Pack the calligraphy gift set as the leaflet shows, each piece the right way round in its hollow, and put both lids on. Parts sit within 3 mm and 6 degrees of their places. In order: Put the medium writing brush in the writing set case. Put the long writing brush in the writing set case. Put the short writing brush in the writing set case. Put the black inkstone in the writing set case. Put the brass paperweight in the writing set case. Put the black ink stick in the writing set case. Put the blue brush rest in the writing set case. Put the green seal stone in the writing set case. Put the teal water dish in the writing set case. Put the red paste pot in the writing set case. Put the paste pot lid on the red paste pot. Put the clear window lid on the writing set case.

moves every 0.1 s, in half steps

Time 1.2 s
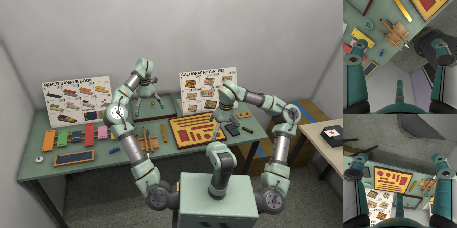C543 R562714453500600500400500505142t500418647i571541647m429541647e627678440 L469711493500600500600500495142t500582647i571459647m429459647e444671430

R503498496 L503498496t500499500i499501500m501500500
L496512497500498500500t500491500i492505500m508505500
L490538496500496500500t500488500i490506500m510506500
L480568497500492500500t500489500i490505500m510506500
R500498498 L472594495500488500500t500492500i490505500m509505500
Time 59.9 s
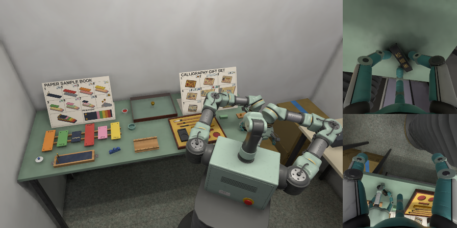C543 R631766478500600500400500505142t500418647i571541647m429541647e696714454 L630789526500600500560500580045t500530646i526485647m474485646e561720515

Lt500489500i489506500m510506500
Lt500489500i489506500m510506500
Lt500498499i496502498m503502499
Lt500496498i493504496m506504497
Lt500495498
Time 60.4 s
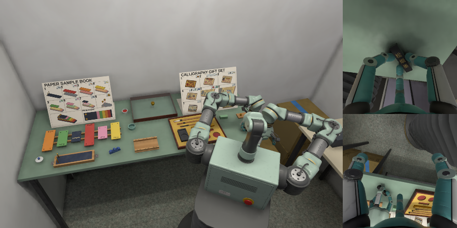C543 R631766478500600500400500505142t500418647i571541647m429541647e696714454 L630789526500600500560500580025t500522646i516490645m482490646e561720515

L498492498m505503498
L498468498500504500500i498503499
L492440497500508500500t500494498
L469418493500514500500t500495498i498503499m502503499
L439412489500518500500i497503499
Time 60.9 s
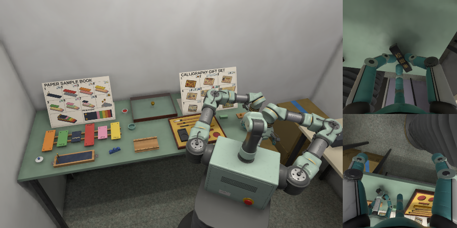C543 R631766478500600500400500505142t500418647i571541647m429541647e696714454 L629782526500600500563500578020t500520646i513490644m486490645e559715515

L405430484500524500500
L380454479500526500500
L364478476498526500500
L360490476498526500500
L358496475498526500500
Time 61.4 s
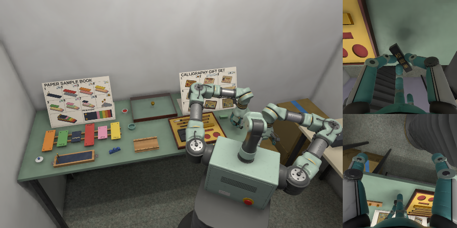C543 R631766478500600500400500505142t500418647i571541647m429541647e696714454 L605772522501600500576499565019t500520646i512491644m487491645e535707518

L360498476500526502500
L360498476500526502500
L360496474500526502500
L360498474498526502500
L360498474498526502500
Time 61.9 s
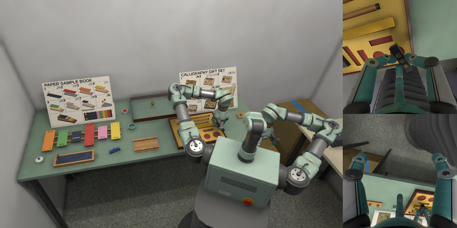C543 R631766478500600500400500505142t500418647i571541647m429541647e696714454 L576772517500600500587500550019t500521646i512491644m487491645e506706514

L360498474498526500500t500494498i499504499m502503499
L360498474500524500500
L366500475500524500500
L374508476500524502500
L394520479500522502500
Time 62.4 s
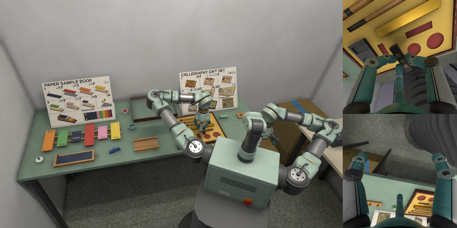C543 R630766478500600500400500505142t500418647i571541647m429541647e696714454 L547773512501600500594499533019t500521646i512491644m487491645e477709501

L418532484500518502500
L451540489500512502500
L477540494500508502500
L494528497
hold
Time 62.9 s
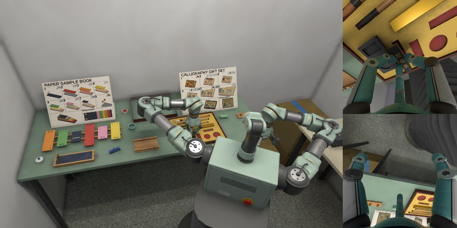C543 R630766478500600500400500505142t500418647i571541647m429541647e696714454 L536781510500600500597500524019t500521646i512491644m487491645e468714494

hold
hold
hold
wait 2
L505496497
hold
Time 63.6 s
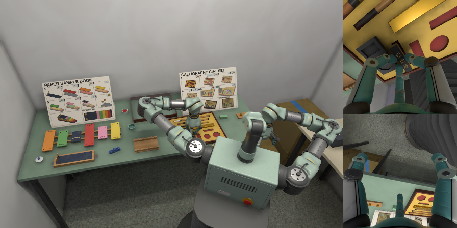C543 R630766478500600500400500505142t500418647i571541647m429541647e696714454 L536781510500600500597500524019t500521646i512491644m487491645e468714494

hold
hold
hold
L500498500496500497500
L500498500493500495500
L500502498491500492500
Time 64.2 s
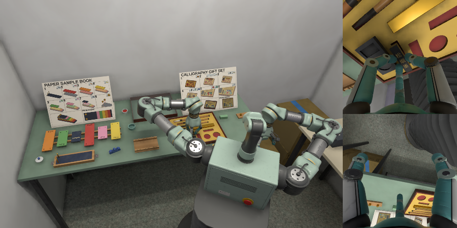C543 R630766478500600500400500505142t500418647i571541647m429541647e696714454 L536781510502600497597499524019t500521646i512491644m487491645e468715494

L501506496491500492500
L501512496
L501516496
L501516496
L500514498
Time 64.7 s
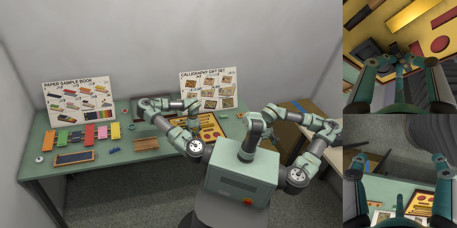C543 R630766478500600500400500505142t500418647i571541647m429541647e696714454 L536785510504600494597497524019t500521646i512491644m487491645e467717493

L500508500
L499502504
hold
hold
hold
Lt500497499i499502499m501502499
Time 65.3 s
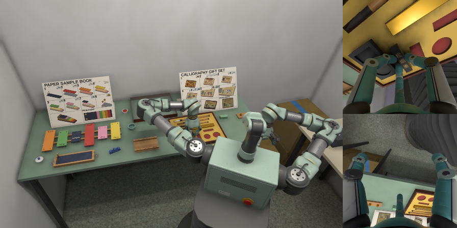C543 R630766478500600500400500505142t500418647i571541647m429541647e696714454 L536786510504600494597497524019t500521646i512491644m487491645e467717493

Lt500501500i500501500m501500500
Lt500501500i501499500m499499500
Lt500502500i503499500m497499500
Lt500502500i503499500m497499500
Li503499500
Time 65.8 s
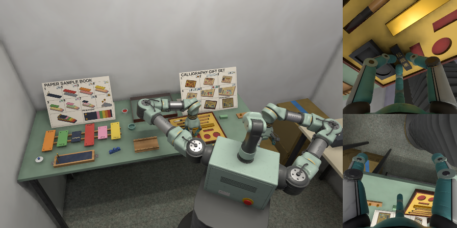C543 R630766478500600500400500505142t500418647i571541647m429541647e696714454 L536786510504600494597497524024t500524647i513490644m485489645e467717493

Lt500500499
Lt500499500
L501484496500496500500i502499501
L499458496500490500500
L481436493500480502500i503498501m498499501
L454428486498468502500t500501500i504499501m497499501
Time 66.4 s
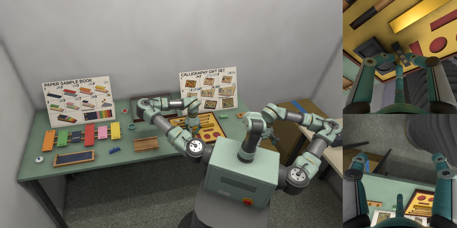C543 R630766478500600500400500505142t500418647i571541647m429541647e696714454 L535781510505600494596497529026t500523647i516489645m484489645e466716492

L427438479499460504500m496499501
L403458473501456504500i503500501
L393478471503454507500i502500501m497500501
L387490470503452507500m498500501
L387494470503452507500
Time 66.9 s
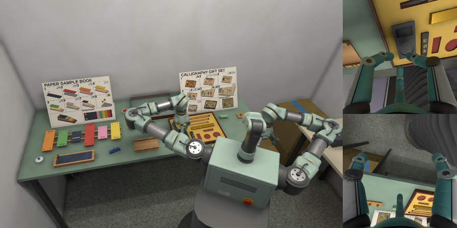C543 R630766478500600500400500505142t500418647i571541647m429541647e696714454 L519772506504600496584499554032t500524647i520488646m480488646e452720475

L387496470505452507500i501500500
L387498470505452507500
L385498470503452507500
L385498470501454504500e472548402
L385498470502454502500e478534403
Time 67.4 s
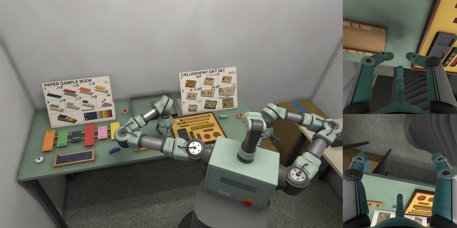C543 R630766478500600500400500505142t500418647i571541647m429541647e696714454 L492772500501600500557500582033t500524647i521488646m479488647e443732452

L385498472500454502500e480518403
L383498472500452502500e486498408
L383496472500452502500e489488413
L385496470500452502500e492480417
L385496470500452502500
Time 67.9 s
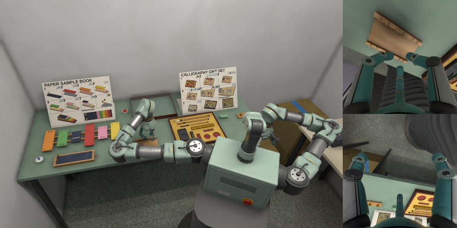C543 R630766478500600500400500505142t500418647i571541647m429541647e696714454 L468772494501600500526500597033t500524647i521488646m479488647e440733432

L385496472500452502500
L385496472502452502500
L385498472500454502500
L385498470500454502500
L385498472500454502500
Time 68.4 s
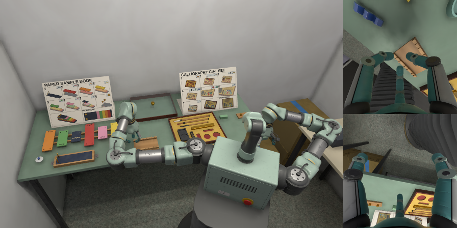C543 R630766478500600500400500505142t500418647i571541647m429541647e696714454 L443772488501600500492500600033t500524647i521488646m479488647e440730420

L385498470500452502500
L387500472500452502500
L399510472500456502500
L419522478502462502500
L446534484500470502500
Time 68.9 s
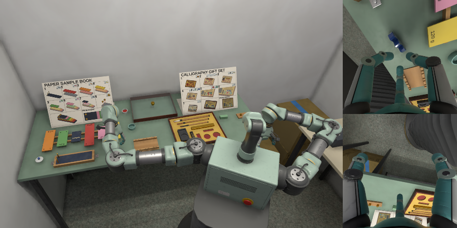C543 R630766478500600500400500505142t500418647i571541647m429541647e696714454 L421774482501600500460501591033t500524647i521488646m479488647e440729416

L471538491500480502500
L490530496500488502500
L498518498
hold
hold
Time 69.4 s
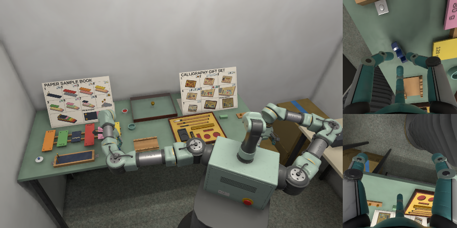C543 R630766478500600500400500505142t500418647i571541647m429541647e696714454 L417780481500600500451500587033t500524647i521488646m479488647e441732416

hold
L505506495500498500500t500504500i503498500m497498500
L505518493500496500500
L505530493m497498500
L503534494502498500500e505532497
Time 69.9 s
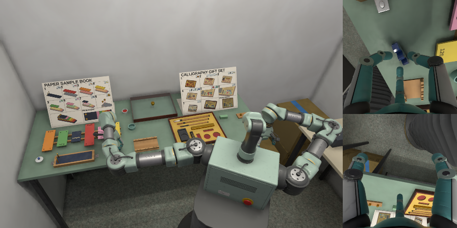C543 R630766478500600500400500505142t500418647i571541647m429541647e696714454 L418784481500600499449500586040t500528647i524486646m476486647e441734415

L503532496
L503526496
L502516498
hold
L500500498
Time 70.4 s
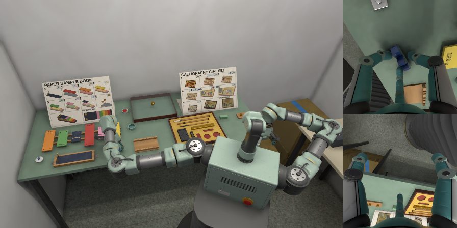C543 R630766478500600500400500505142t500418647i571541647m429541647e696714454 L418789481500600500449500586041t500528647i524486646m475486647e442738415

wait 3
Lt500496500i497502500m504502500
Lt500488500i490506500m511506500
Lt500488500
Lt500498499i498501499m503501499
Lt500496498i495503497m505503497
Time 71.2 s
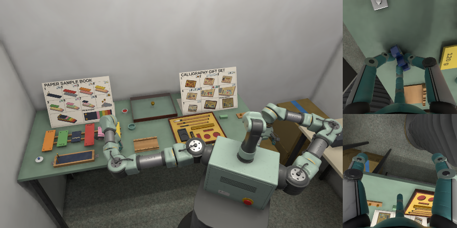C543 R630766478500600500400500505142t500418647i571541647m429541647e696714454 L418789481500600500449500586023t500520647i517490647m484490647e442738415

Lt500494497i493505496m507505496
L500492498i493504497
L502468498t500493497i495504498
L508440499500502500500i498504499
L532418505500504500500i497504499m503504498
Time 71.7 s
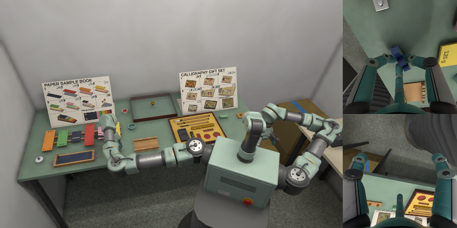C543 R630766478500600500400500505142t500418647i571541647m429541647e696714454 L418785481500600500449500586017t500519646i512491645m488491645e441736415

L560412515500506500500i497504498e494458511
L593430524500506500500e495468515
L615454530500506500500e496480524
L628478533500508500500e496494532
L634490534500508498500e497506542
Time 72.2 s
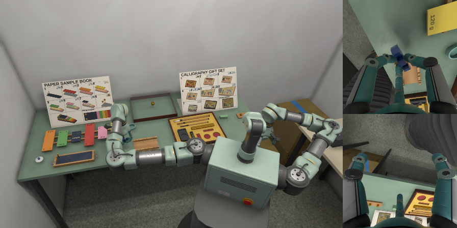C543 R630766478500600500400500505142t500418647i571541647m429541647e696714454 L436773486499600500453499588017t500519646i512491644m488491645e440729418

R500498498 L637496532500508498500e497512552
L636496534500506498500e499516567
L636496534498506498500e499514577
L636496534500506498500e504510592
L636496534500508500500e508504603
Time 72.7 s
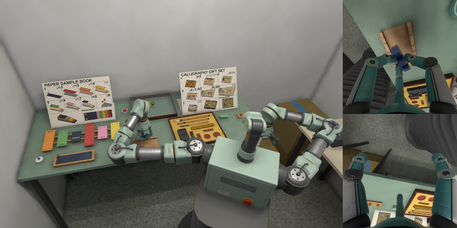C543 R630766478500600500400500505142t500418647i571541647m429541647e696714454 L465773494500600500458500591017t500519646i512491644m488491645e440732431

L636496534500508500500
L636496534
L636496534500506498500
L636496534500506498500
L636496534500508498500
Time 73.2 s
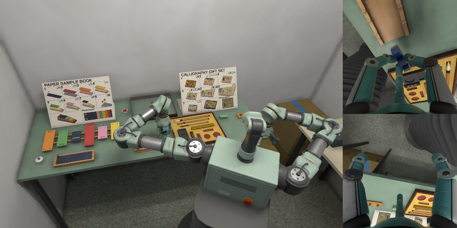C543 R630766479500600500400500505142t500418647i571541647m429541647e696714454 L493772503499600500463500593017t500519646i512491644m488491645e444728456

L636496534500508498500
L638496534500506498500
L638496534500506498500
L638498534500506498500
L638496534500508498500e599454617
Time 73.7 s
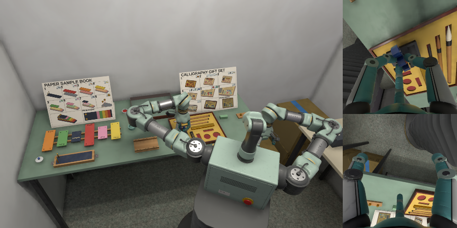C543 R630766479500600500400500505142t500418647i571541647m429541647e696714454 L522772511499600500467500595017t500519646i512491644m488491645e458718483

L638498534500508498500
L636496534
L636498536500506498500
L630502533500506498500
L622510531502508498500
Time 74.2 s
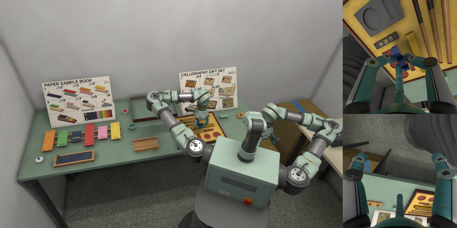C543 R630766479500600500400500505142t500418647i571541647m429541647e696714454 L550773519500600499472500596017t500519646i512491644m488491645e482711504

L599524523
L574538517502504498500
L545542510500504498500
L520540503
L506526499
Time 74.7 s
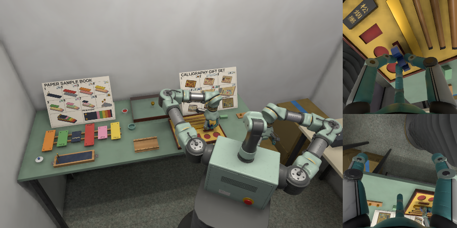C543 R630766478500600500400500505142t500418647i571541647m429541647e696714454 L565780523500600500475500597017t500519646i512491644m488491645e496715512

hold
hold
L500498498
hold
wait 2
L501496496503500507500
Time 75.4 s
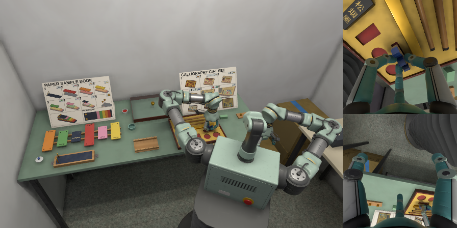C543 R630766478500600500400500505142t500418647i571541647m429541647e696714454 L565782523500600500476500597017t500519646i512491644m488491645e496716513

L503498496504500511500
L501500496505500515500
L499504496504498515500m502505498
L499508496502498511500
L499512496
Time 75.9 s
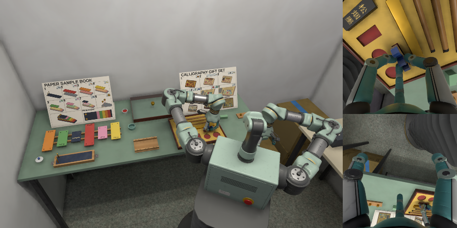C543 R631766478500600500400500505142t500418647i571541647m429541647e696714454 L565783523491600502475496597017t500519646i512491644m488491645e500714514

L498514498m503504498
L500512498
L504506499
L506502499
L506498499
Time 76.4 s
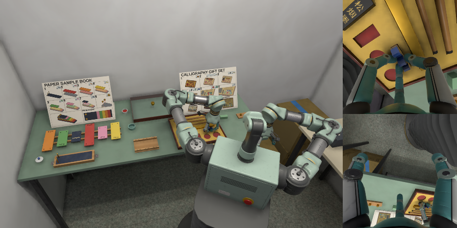C543 R630766478500600500400500505142t500418647i571541647m429541647e696714454 L565786523491600502475496597017t500519646i512491644m488491645e501716515

hold
hold
hold
Lt500497499i499502499m501502499
Lt500501500i500500501m501500500
Lt500501500i501499500m499499500
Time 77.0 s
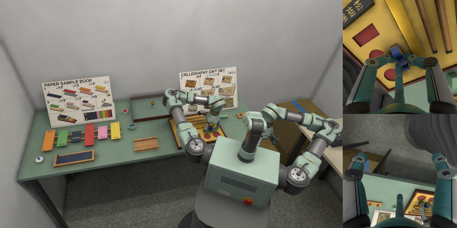C543 R630766478500600500400500505142t500418647i571541647m429541647e696714454 L565786523491600502475496597018t500521647i512491645m488491645e502716515

Lt500502500i503499500m497499500
Lt500502500i503499500m497499500
Li502499500
Li501499500m498499500
Li503499501m496499501
L500484498i504499502m495499502
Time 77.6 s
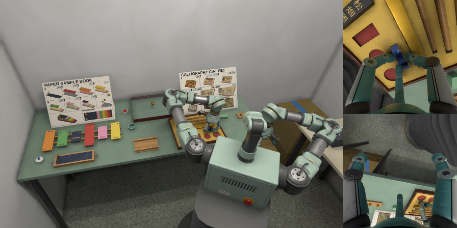C543 R630766478500600500400500505142t500418647i571541647m429541647e696714454 L566785523491600502475496597025t500523647i515489645m485489645e502716515

L500460498500502500500
L512438510i503499501
L533428532498506498500t500501500
L557436559499506496500m499500500
L574456578499508494500i501500500
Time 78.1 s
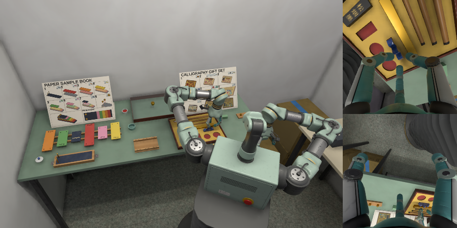C543 R630766478500600500400500505142t500418647i571541647m429541647e696714454 L570775528492600502477496597030t500523647i520488647m481488647e505709515

L584476590499508494500m499500500
L589490595497508491500
L589496595497508491500
L586502590500508490500
L574512578501508492500
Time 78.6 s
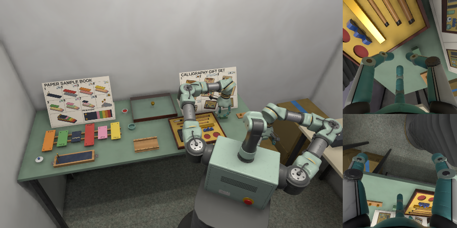C543 R631766479500600500400500505142t500418647i571541647m429541647e696714454 L588772548498600500483500599031t500524647i520488647m480488647e525709519

L558526561
L538538541502504498500
L519544520
L507536507
L500520500
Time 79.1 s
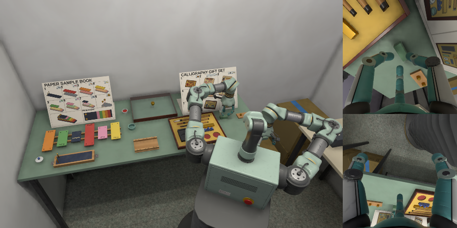C543 R631766478500600500400500505142t500418647i571541647m429541647e695714454 L596780557499600500486500599031t500524647i520488647m480488647e536715519

L498506498500500498500
hold
hold
hold
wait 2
L496498497
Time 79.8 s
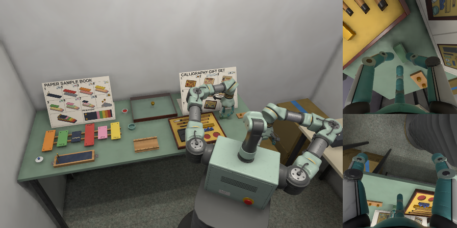C543 R631766478500600500400500505142t500418647i571541647m429541647e696714454 L596781557500600500486500599031t500524647i520488647m480488647e536715519

hold
hold
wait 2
L499504496500502500500t500508500i507496500m493496500
L499512496500504500500m492496500
L498522498
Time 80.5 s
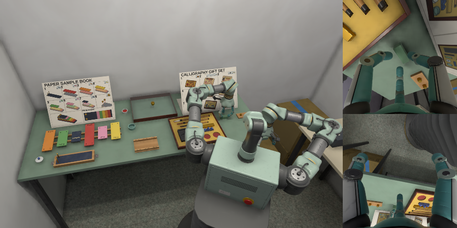C543 R631766478500600500400500505142t500418647i571541647m429541647e696714454 L596782557500600500487500599042t500530647i525486647m475486647e536716520

L498528498
L498526498m499499500
L500522498
L500512498
hold
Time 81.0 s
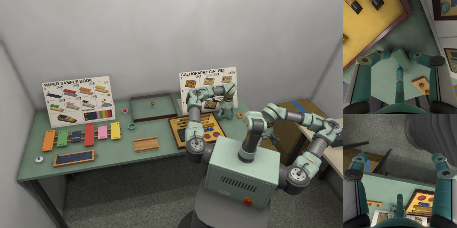C543 R631766478500600500400500505142t500418647i571541647m429541647e696714454 L596787557500600500488500599048t500532647i527484647m472484647e536719520

hold
hold
Lt500495500i496502500m504502500
Lt500488500i489506500m510506500
Lt500488500i490506500m510506500
Lt500497499i497502499m503502499
